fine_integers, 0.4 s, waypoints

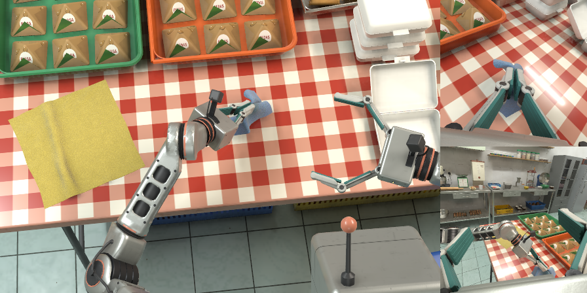R 515 4 1207, 43 90 -7, 87 -39 29, 144. L 765 108 854, 54 -62 -57, -75 -66 0, 2. Camera -47 256 2469, 40 -4 -91, -11 -99 0
51498,367,120749,-14894,-12851,-16806,14390,76534,10789,85398,22643,-10324,11850,235

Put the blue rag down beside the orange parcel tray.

51504,384,120728,-14897,-12851,-16801,14393,87545,22531,85266,22909,-9316,12623,92
